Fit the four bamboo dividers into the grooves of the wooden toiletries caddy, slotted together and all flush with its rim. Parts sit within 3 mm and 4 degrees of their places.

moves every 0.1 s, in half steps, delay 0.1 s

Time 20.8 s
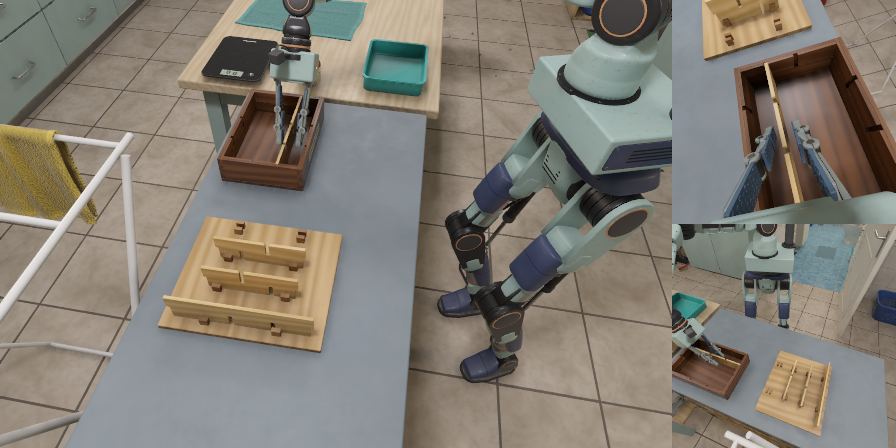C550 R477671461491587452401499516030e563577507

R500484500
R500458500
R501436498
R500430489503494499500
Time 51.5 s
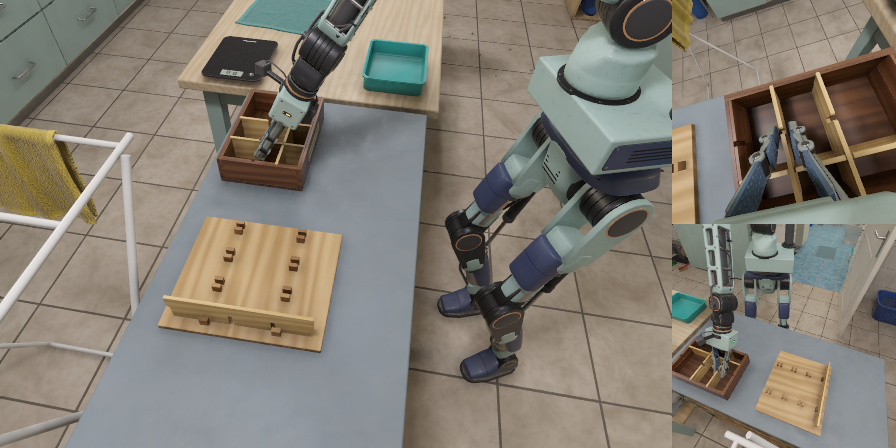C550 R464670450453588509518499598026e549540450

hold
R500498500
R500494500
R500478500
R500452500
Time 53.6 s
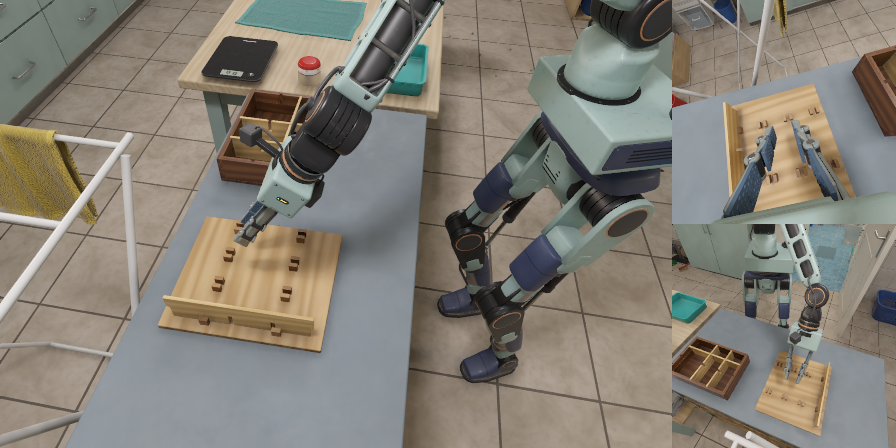C550 R465652374448585509516500599030e554541415

R504502389
R504502408e503546451
R502506440499498502500e498538469
R500518470
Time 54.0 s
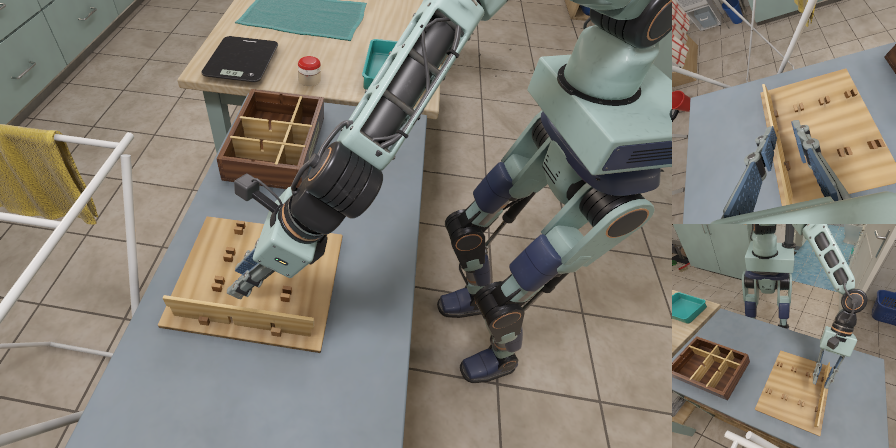C550 R466652350447584509516499599030e554552401

R499524487
R500520496
R500514500
hold
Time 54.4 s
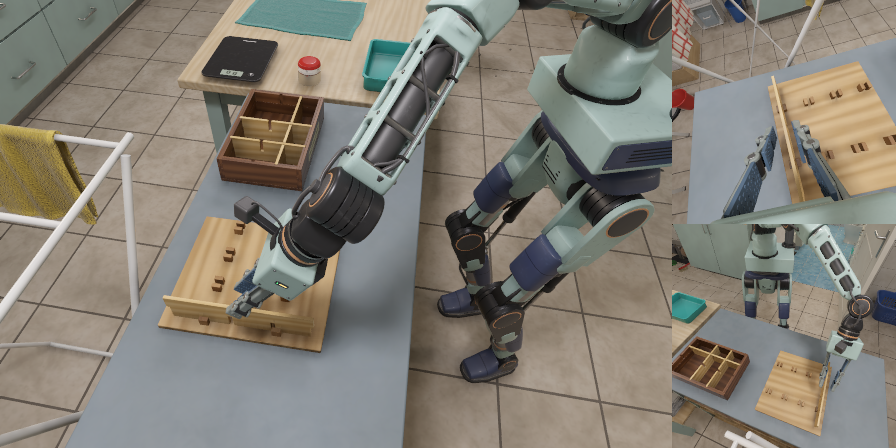C550 R466657345446584509516500599030e554557398

hold
hold
R499508502
R497518503499500502500
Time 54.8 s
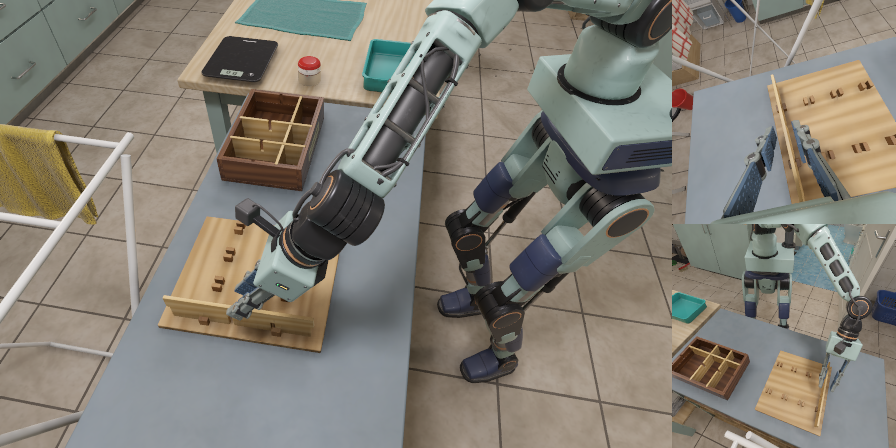C550 R466658346446584509516500599030e554558398

R497534501
R500542500
R500544500
R499538502
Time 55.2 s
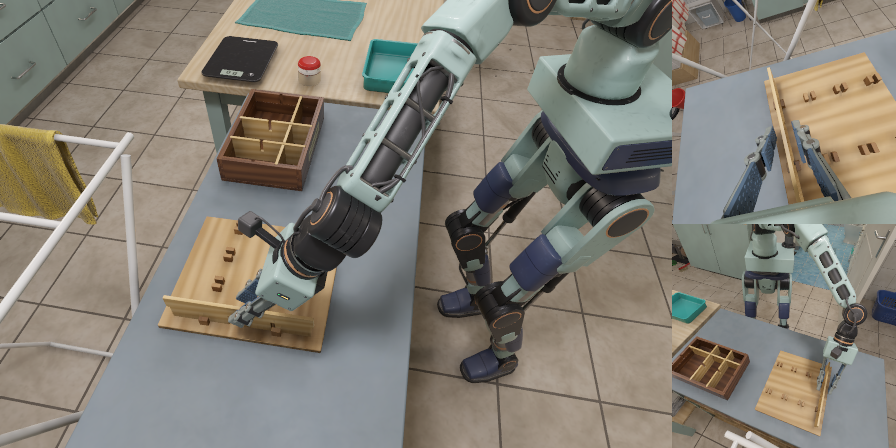C550 R465666346446583508516500599030e553563396

R500528500
R501516498
hold
hold
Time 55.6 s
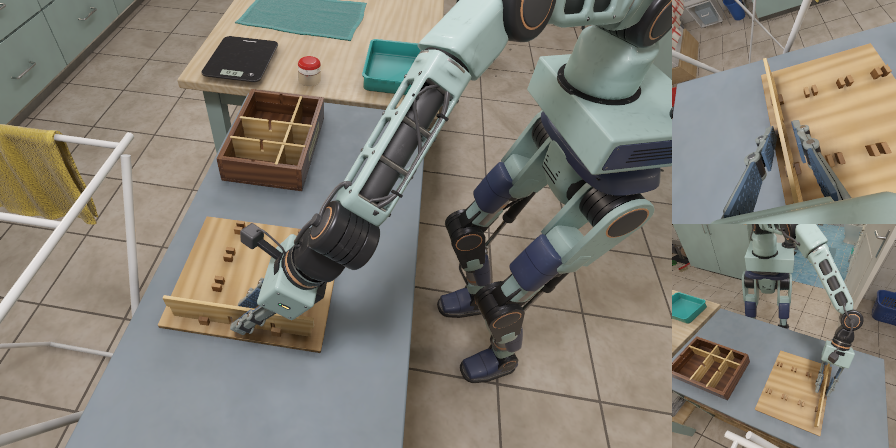C550 R465670346446583508516500599030e553565395

hold
R500500500500500500470
hold
hold
hold
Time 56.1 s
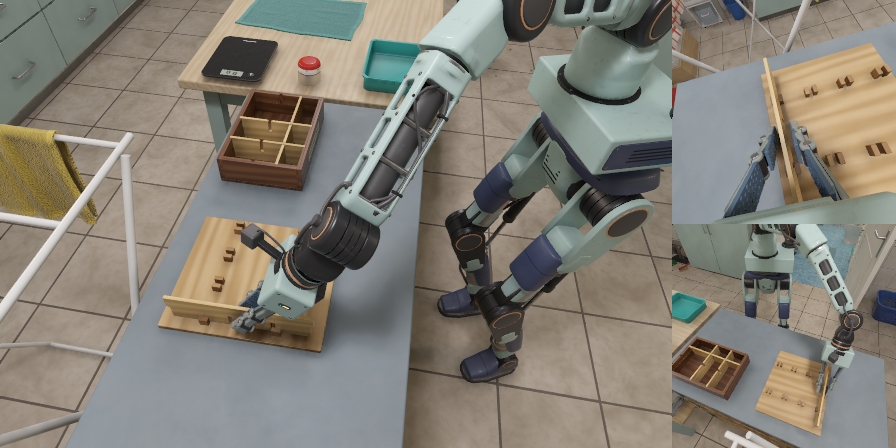C550 R465670346446583508516500599011e553565395

hold
hold
R499496502
R499488502
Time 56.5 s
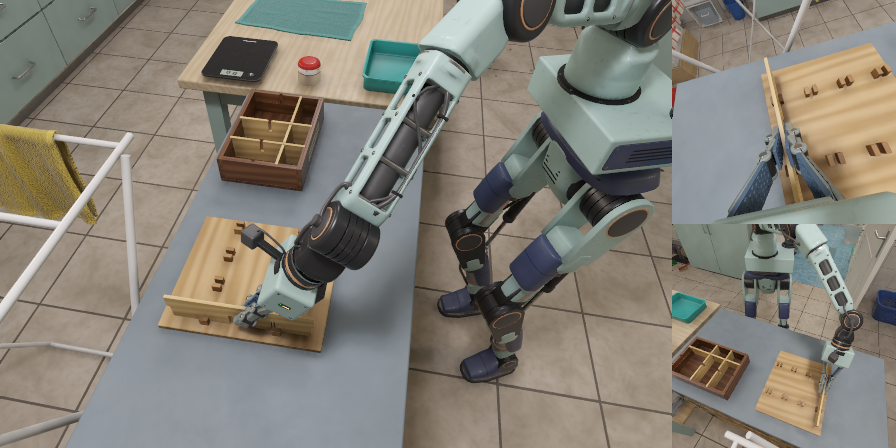C550 R465670346446583508516500599005e553565395

R500468500
R500440500
R499422502e505454519
R501416509500502500500e505450524
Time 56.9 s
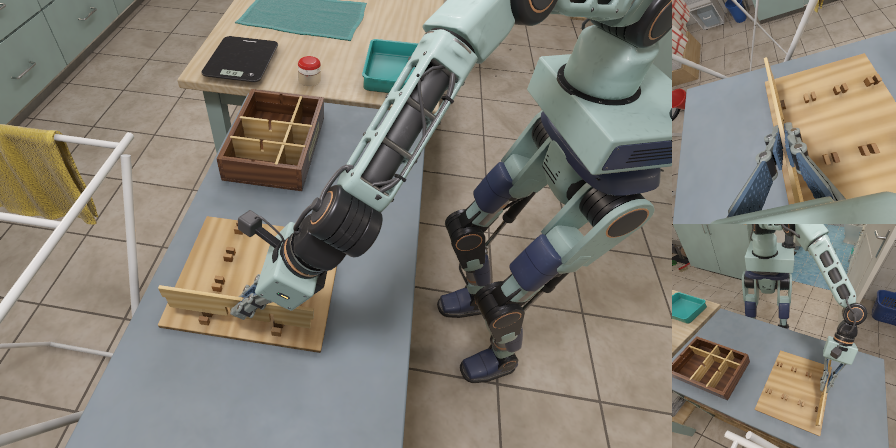C550 R465659346445583508516501599005e554558397

R499432528500512500500
R498456556501524498500
R497480588501534498500
R495492613500544500500
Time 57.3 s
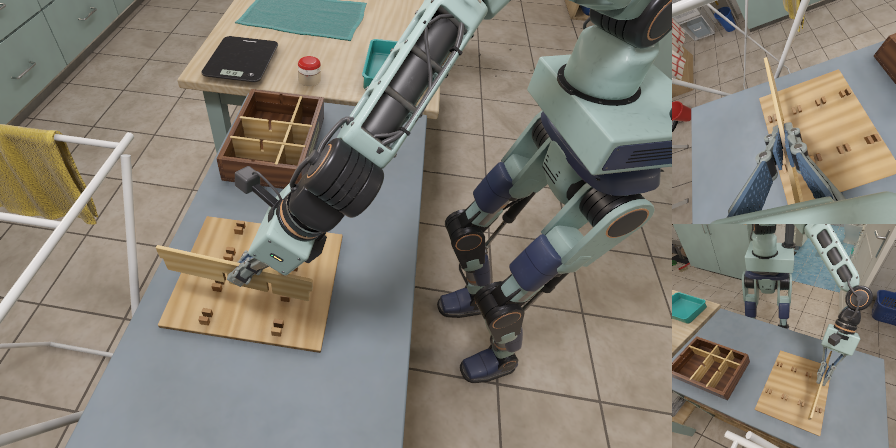C550 R465648358448584517531500595005e555549402

R498498623500550500500
R499500626500550500500e487490531
R498500627501550498500
R498500627501550498500
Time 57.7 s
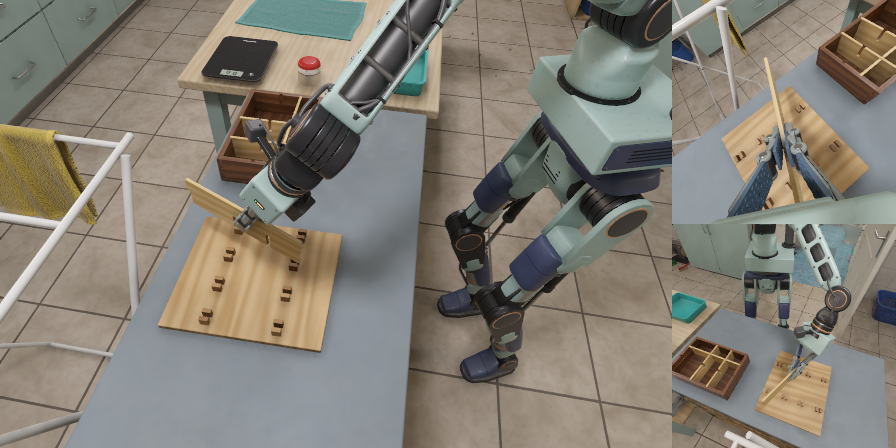C550 R465648385457584534564501577005e553546409

R497500625500550500500
R498500623502550501500
R497498625502550501500
R499500626500550500500e476516546
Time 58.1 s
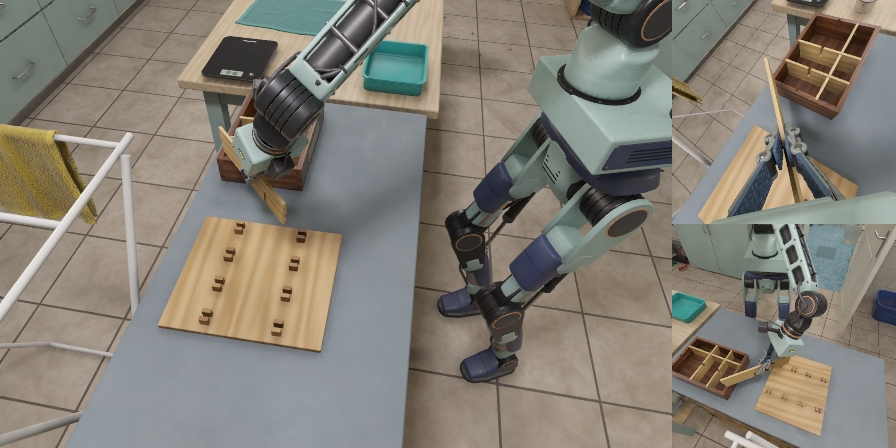C550 R464648413473584547588501548005e550547416

R498500627500550500500
R498502627500550500500
R498500623500550500500
R499500621500548500500
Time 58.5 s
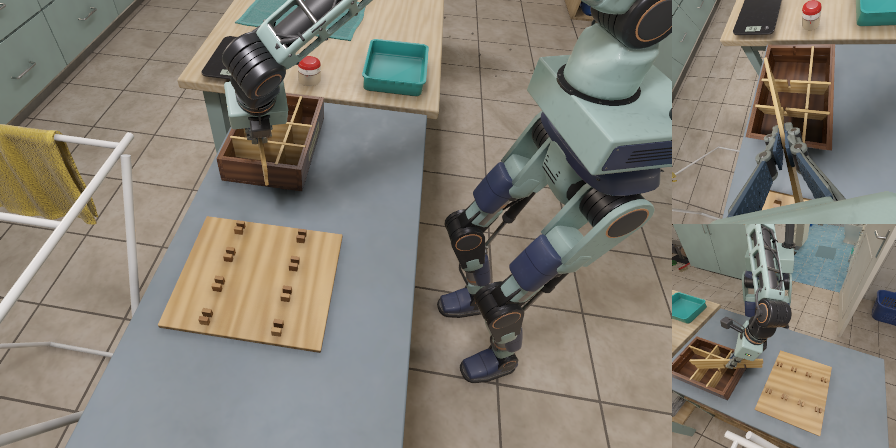C550 R464648440493584553599501512005e544552427

R498500608500542500500
R499500589502536501500
R500508556500524500500
R499520528497510501500
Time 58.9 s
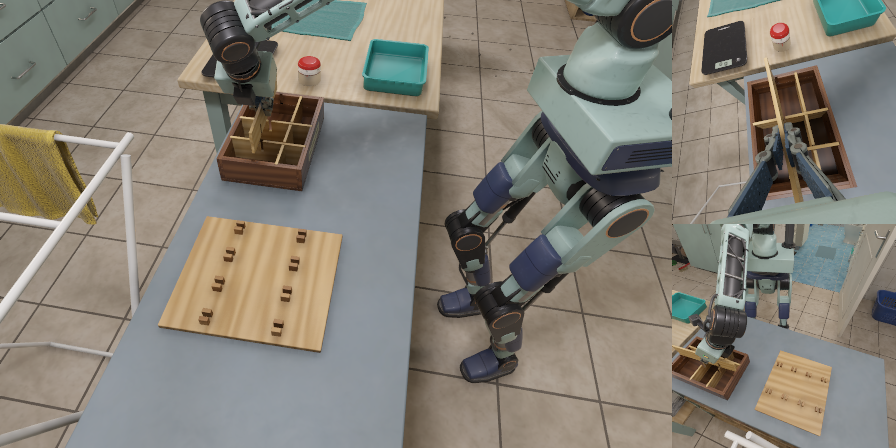C550 R464649460507585553599501485005e540560435

R501524509497502501500
R501518503
R498512499
hold
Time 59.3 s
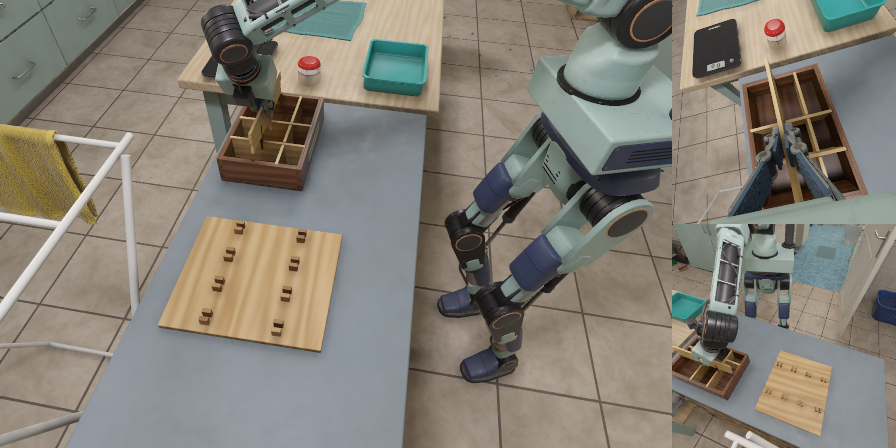C550 R464653461507585552599502484005e540562436

hold
hold
hold
hold
R501502503501502498500
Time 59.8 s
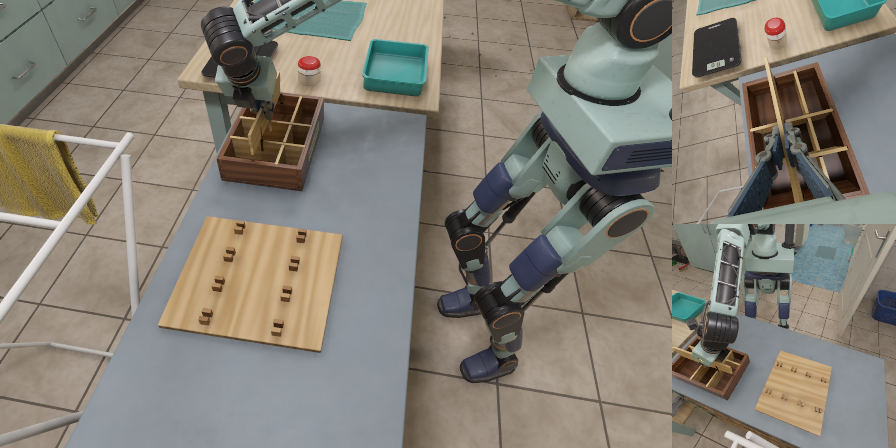C550 R464653461507585552599502484005e540562436

R502504505503502497500
R500508504505502498500
R501510503
R499510502
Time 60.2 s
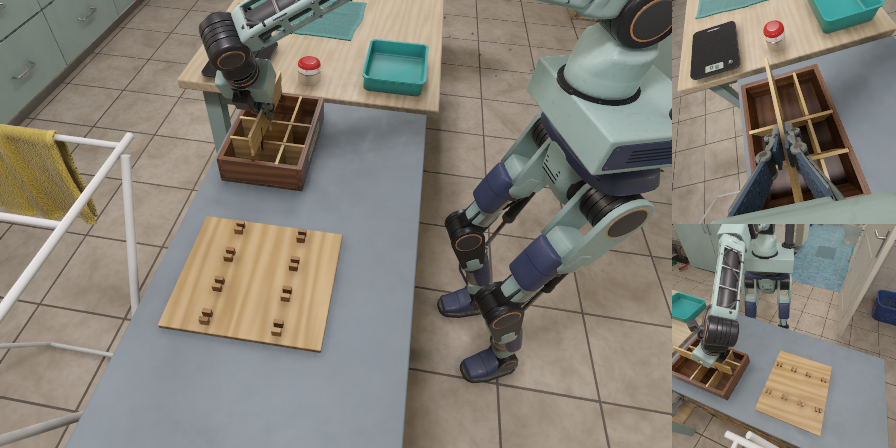C550 R464654462509584554598500482005e539565435

R499510502
R500512500
R500512500
R500510500
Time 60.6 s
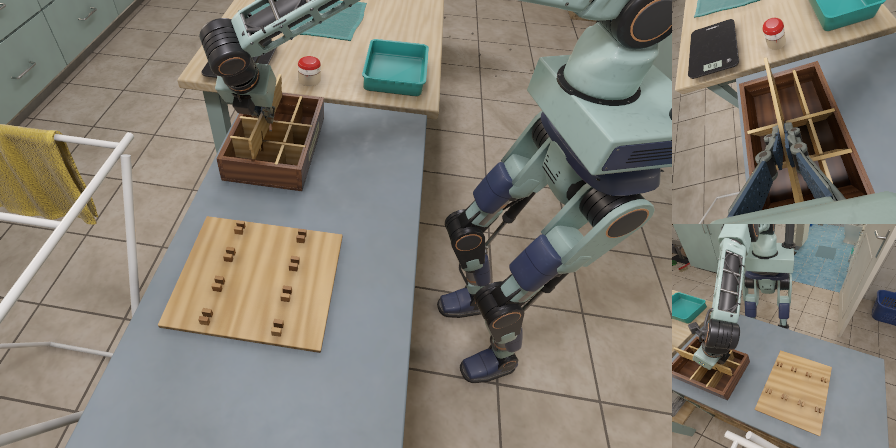C550 R464657462509584554598501482005e538567435

R500508500
R500510500
R500510500
R500510500
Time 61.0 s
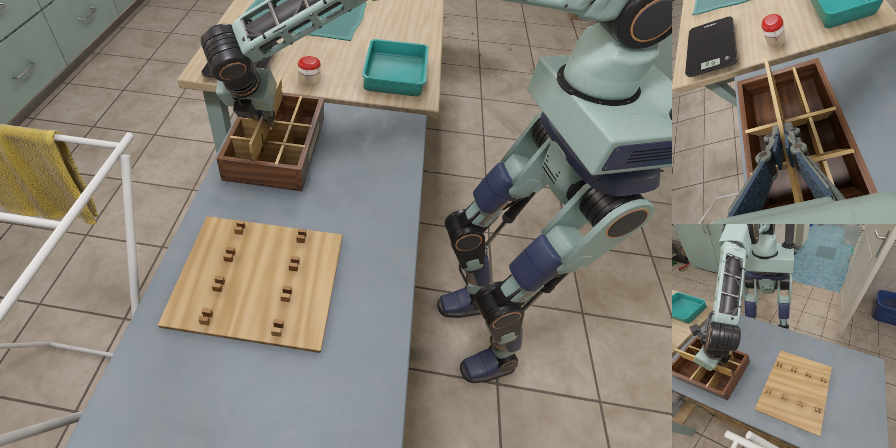C550 R464659462509584554598501482005e538568435

R500510500e497508507
R500512500
R500512500
R500510500
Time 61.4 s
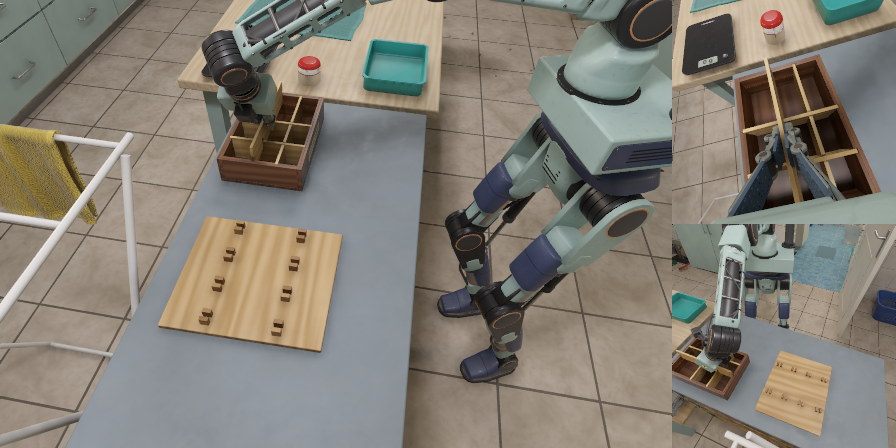C550 R464662462509584554598501482005e538570436

R500510500
R500510500
R500510500
R498510499
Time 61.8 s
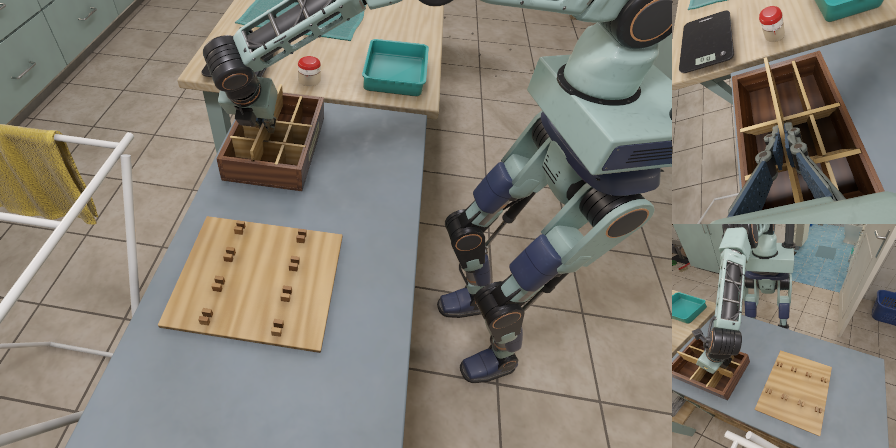C550 R464664462509584554598501482005e537572436

R500512500
R500512500
R500510500
R500510500
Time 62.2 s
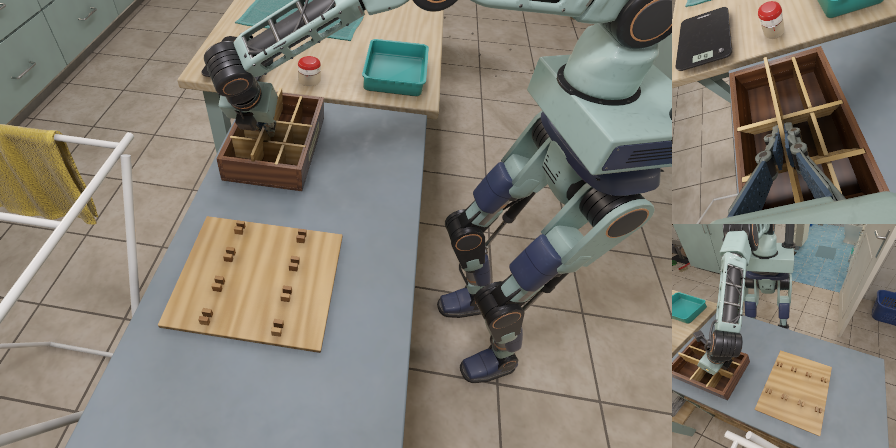C550 R464666462509584554598501482005e537574436

R500510500
R500510500
R500510500
R500510500
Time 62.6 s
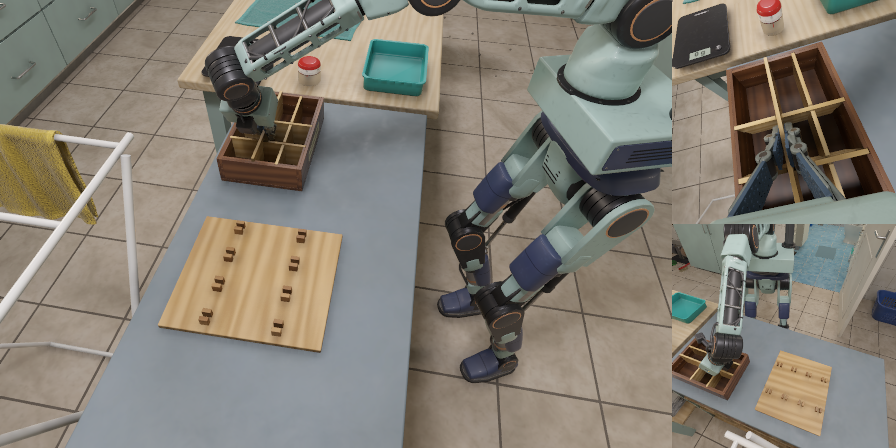C550 R464668462509584554598501482005e537575435

R500510500
R500508500
R500504500
R500504500
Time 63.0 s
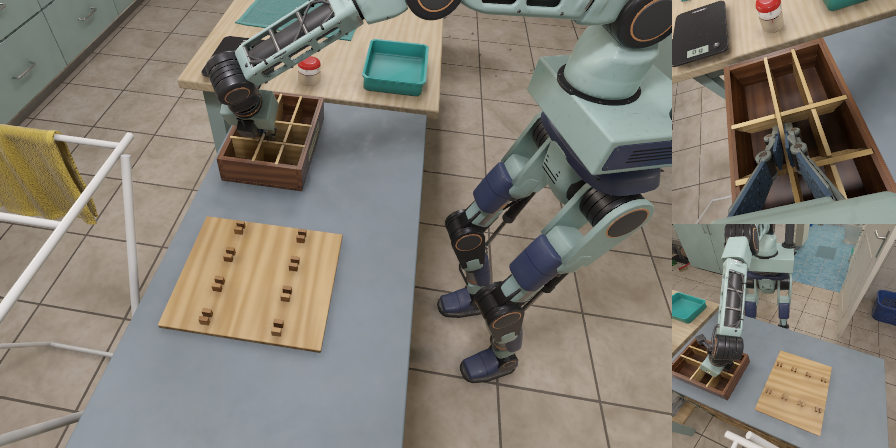C550 R464670462509584554598501483005e537576435

hold
hold
R500500500
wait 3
R500500500500500500524
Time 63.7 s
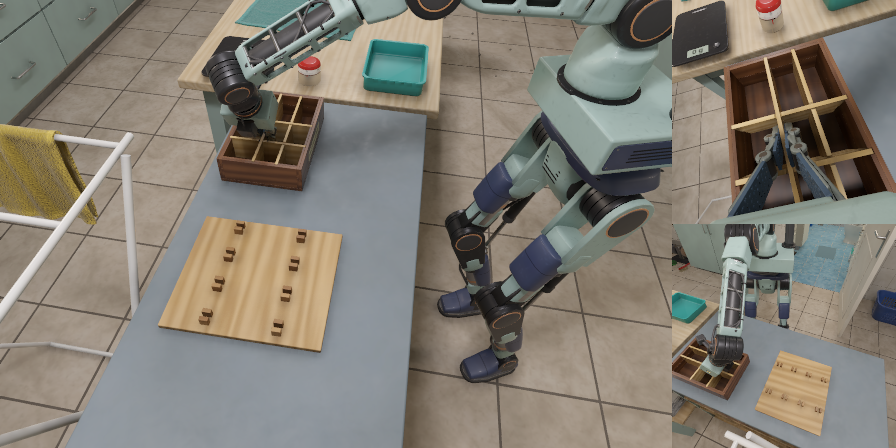C550 R464670462509584554598501483005e537576435

hold
hold
hold
hold
